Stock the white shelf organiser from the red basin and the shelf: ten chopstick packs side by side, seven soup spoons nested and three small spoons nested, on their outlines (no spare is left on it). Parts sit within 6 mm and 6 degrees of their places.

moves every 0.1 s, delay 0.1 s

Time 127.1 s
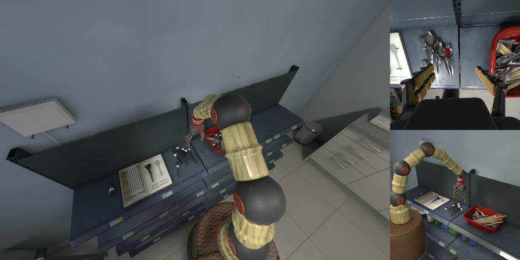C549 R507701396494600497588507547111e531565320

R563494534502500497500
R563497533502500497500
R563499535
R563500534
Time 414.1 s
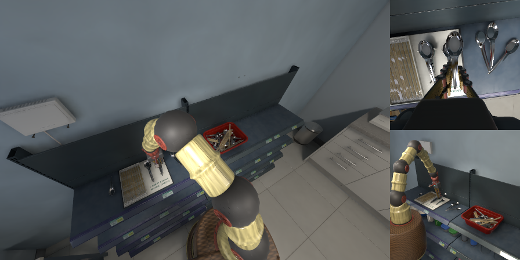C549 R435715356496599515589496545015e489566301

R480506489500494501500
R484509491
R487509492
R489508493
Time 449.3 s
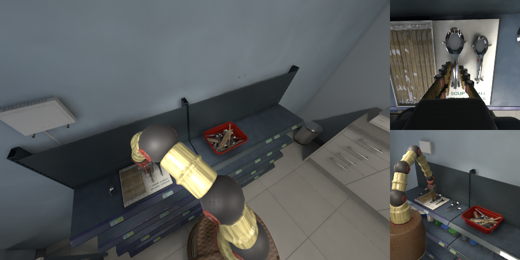C549 R420729347493599510587501549021e477577302

R502498499500500500492
hold
hold
R501497499
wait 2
R501498499500500500496
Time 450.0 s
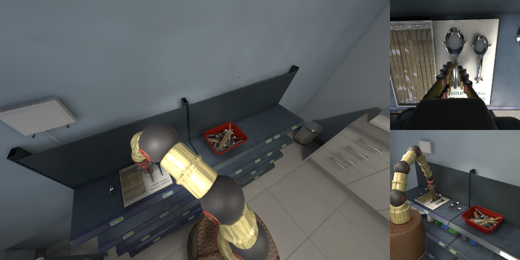C549 R420729347493599510587501549016e477577302

hold
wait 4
R502497499
hold
R501497500
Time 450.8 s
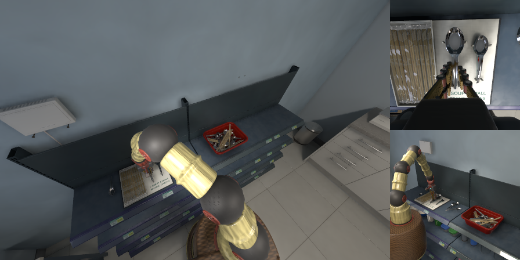C549 R420729346493599510587501549015e478577302

hold
R500497501
R500498501
R500498501
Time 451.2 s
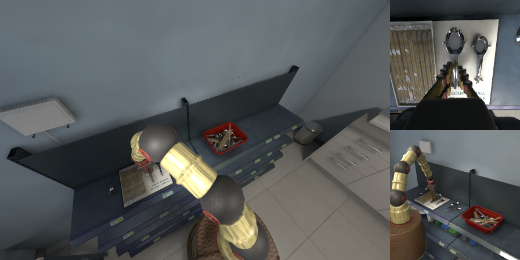C549 R419729347493599510587501549015e477577302

R501499500
hold
hold
R502499499500500500510
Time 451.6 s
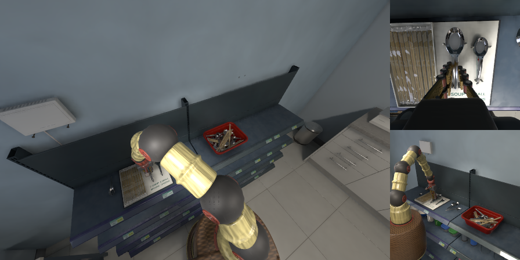C549 R419729347493599510587501549015e477577302

R502499499500500500509
hold
hold
R501498500
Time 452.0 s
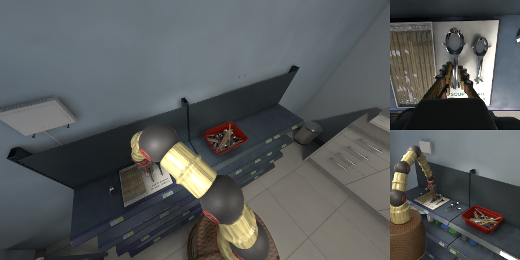C549 R419729347493599510587501549024e477578302

hold
hold
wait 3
R501487499
R498477498500500500510
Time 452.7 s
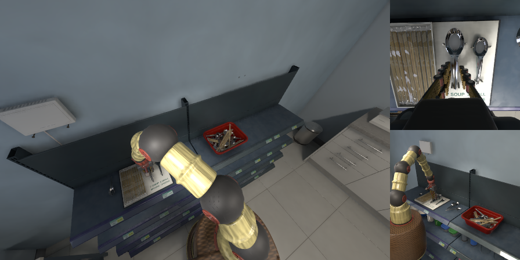C549 R419729347493599510587501549025e478577302

R487469495
R474470491498501499500
R454479486497502498500
R441493482496502497500
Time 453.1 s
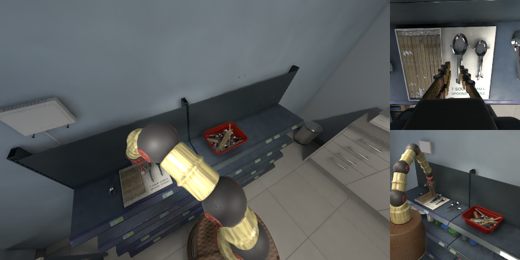C549 R411718345494599509587501549025e475574298

R433500481496502498500
R432499481496502498500
R434497480496502499500
R437497480496502499500
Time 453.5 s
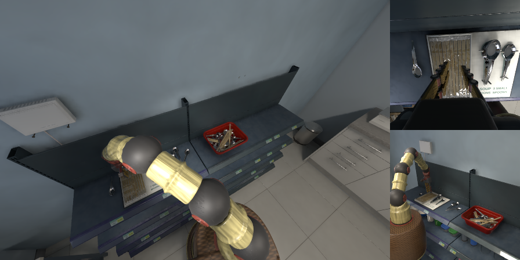C549 R384717338499600503589499546035e461590295

R442498481496502499500
R449500484496502499500
R462505488
R475510492498501501500
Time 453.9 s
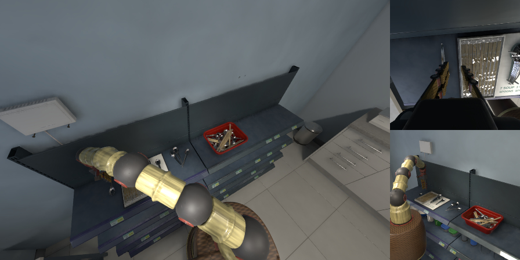C549 R360718330502600497590499543035e449611294

R488513495
R497513496
R502508497
R502502498
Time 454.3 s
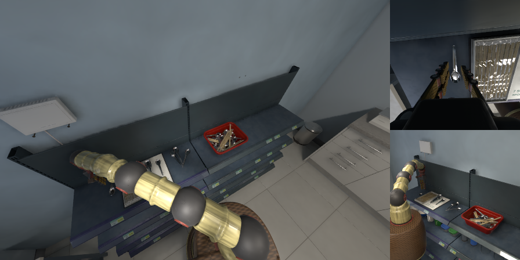C549 R355724328502600496590500543035e447619293

hold
hold
hold
hold
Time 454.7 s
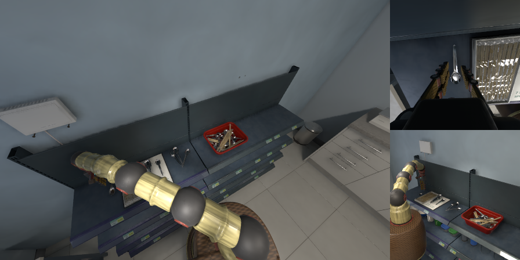C549 R354724329502600496590500543034e447620293

R503506499500499500489
R503514499500498500500
R504519498
R503517498
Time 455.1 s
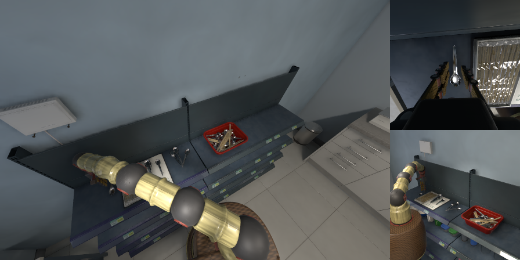C549 R354730329502600496590500544031e446624294

R503514498501500500500
R503509498
R503503498
hold
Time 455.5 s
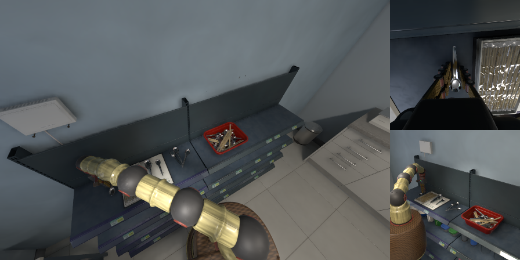C549 R355735328502600496590500544024e446627294

hold
R502498499500500500484
hold
hold
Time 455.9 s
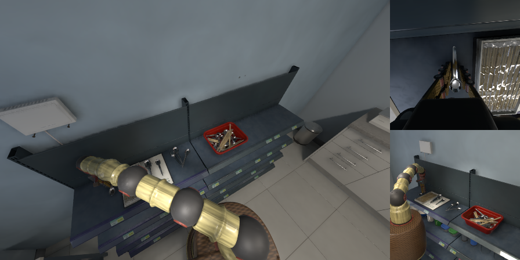C549 R354735328502600496590499544024e445628294

R503497498
hold
hold
hold
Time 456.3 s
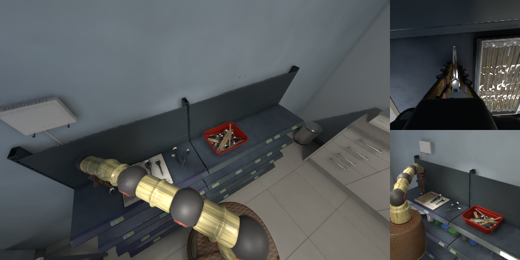C549 R355735328502600496590500544013e445627294

hold
hold
hold
hold
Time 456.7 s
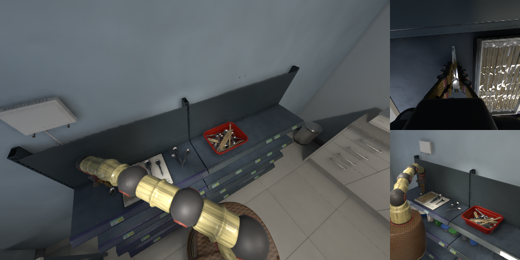C549 R355735328502600496590499544012e445627294

hold
R503487498
R504475498500498500500
R507461496500493501500
R514457493500487500500
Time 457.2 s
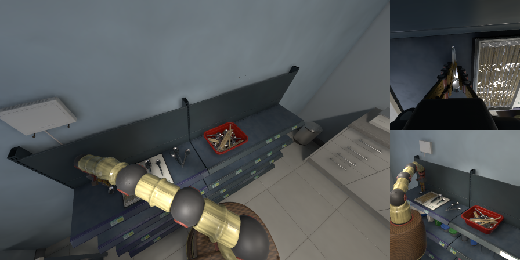C549 R356727328502600496588500548012e447619293

R519462496500479500500
R524476501500472499500
R528490506500468498500
R530495508500467498500
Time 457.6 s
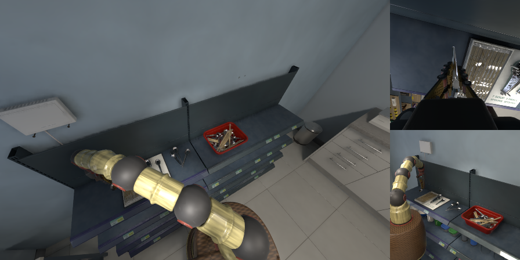C549 R364716329503600498564500577012e451604293

R531496508500467499500
R533494508500467500500
R533494508500467499500
R533495508500466499500
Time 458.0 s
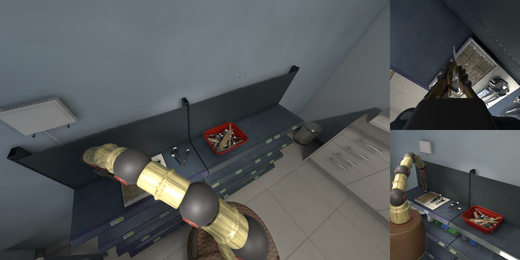C549 R377715332504600500521500598012e458593294

R532496509500466499500
R532496509500467499500
R531496509501467499500
R531496509501467499500
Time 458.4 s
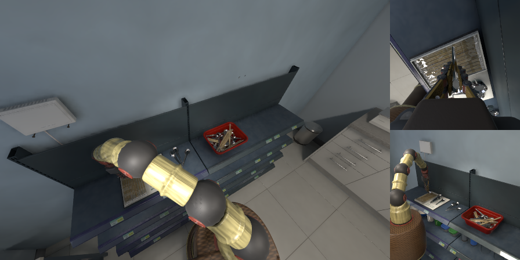C549 R389715336505600502473499596012e464585295

R530496509500467499500
R528497509500467499500
R527498510501467500500
R527498510501467500500
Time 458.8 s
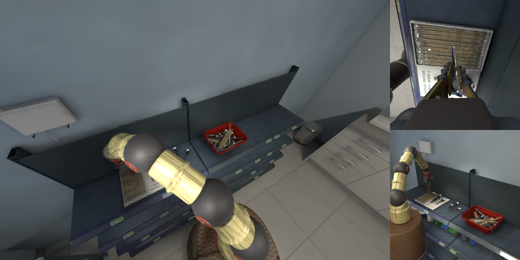C549 R401714341503600505431499573012e470579296

R527497509501467500500
R527498509501467499500
R527498510501467499500
R527498510501467499500
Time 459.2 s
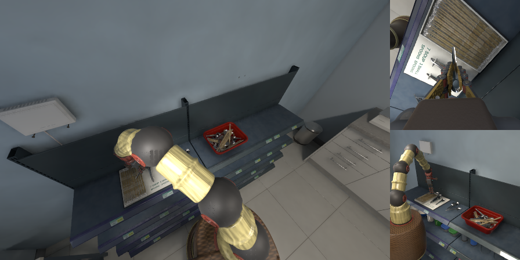C549 R411714345501600507405499532012e476574298

R527498510500467500500
R526498510500467500500
R525500509501469500500
R523501508501471499500
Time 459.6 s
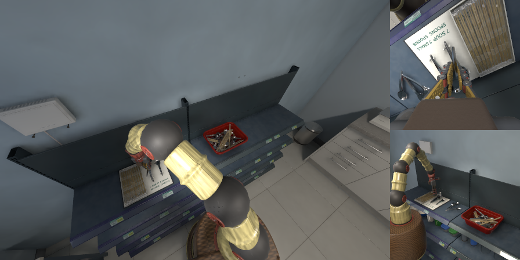C549 R421714350497600507401498486012e483570300

R519504506501477499500
R516506505500483500500
R514509504500488500500
R513510503500491500500
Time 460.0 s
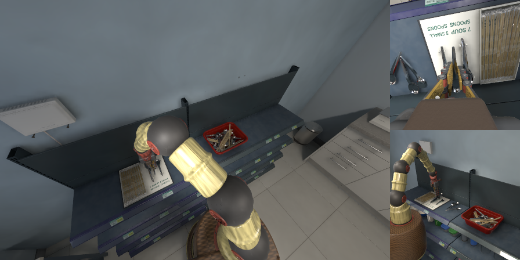C549 R428718352496600506408499460012e485570303

R509506501
R504501500
R501498499501500500500
hold
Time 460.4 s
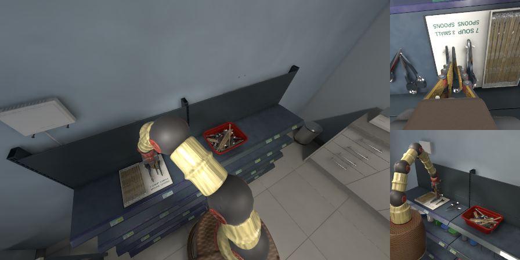C549 R430720353496600506410499456012e486571304

hold
hold
hold
R508499504497500499500
R513501507495500497500
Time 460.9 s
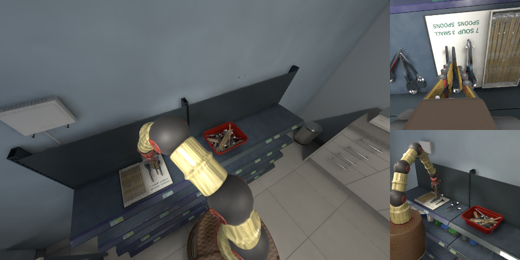C549 R430720353496600506410499456012e486571305

R514506509495500497500
R512512507496500497500
R507516503
R503517500
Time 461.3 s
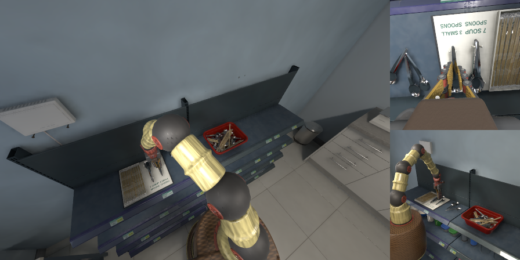C549 R435724356500600499410500456012e485576309

R501514498
R502509498500499500510
R502504499
hold
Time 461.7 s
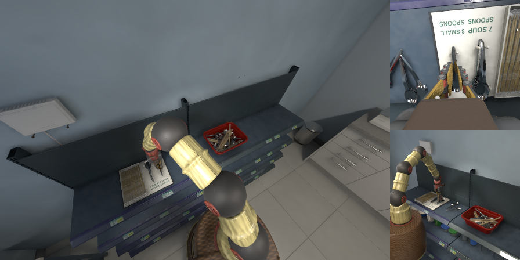C549 R435730356501600499411500455012e484579311

hold
hold
hold
hold
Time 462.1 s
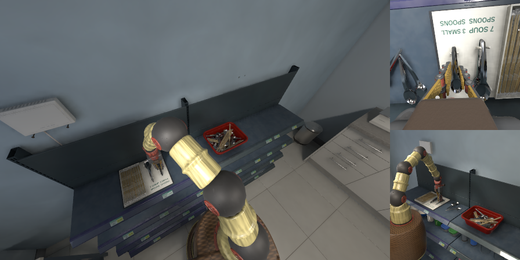C549 R435730356501600499411500455023e483579311

hold
R501490499
R502481499501500500513
R502472499
R502469497500500501540
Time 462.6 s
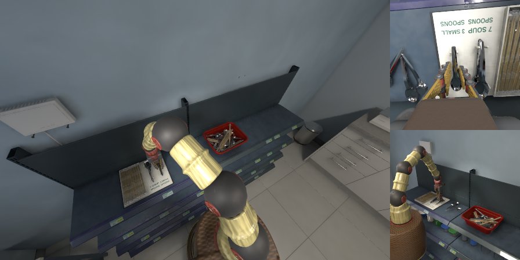C549 R435726356501600500411501455023e486575309

R498462495500500501540
R496460490500500500540
R492462485500500500535
R490469481
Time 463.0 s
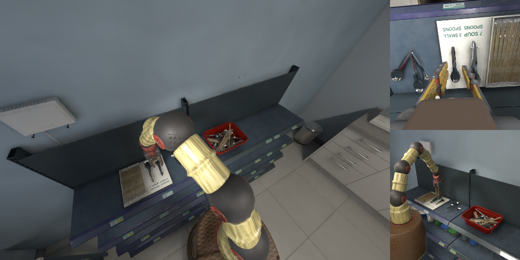C549 R433711354500600500411500455048e489566302

R492478484500500500500
R495485489
R498491495
hold
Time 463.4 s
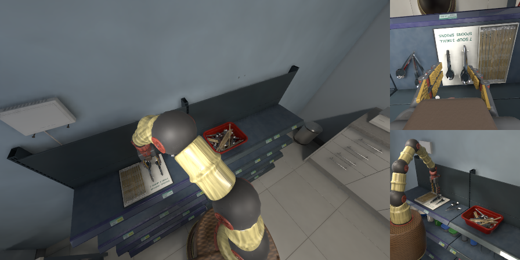C549 R430703349500600501411500455070e491562299

hold
hold
hold
hold
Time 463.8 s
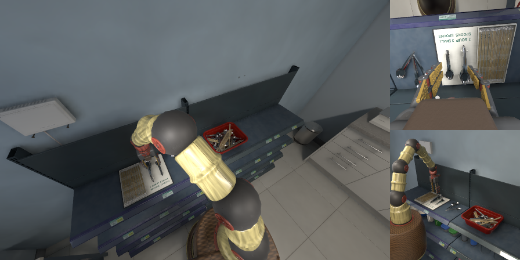C549 R430703348500600500411500455070e491562298

hold
hold
hold
hold
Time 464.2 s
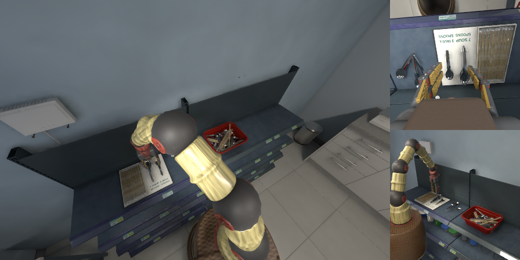C549 R430702348500600500411500455070e491562298

hold
hold
hold
hold
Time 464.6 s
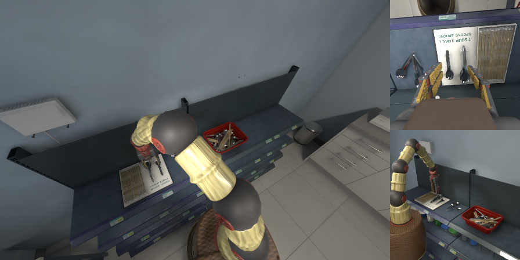C549 R430702348500600500411500455070e491562298

done
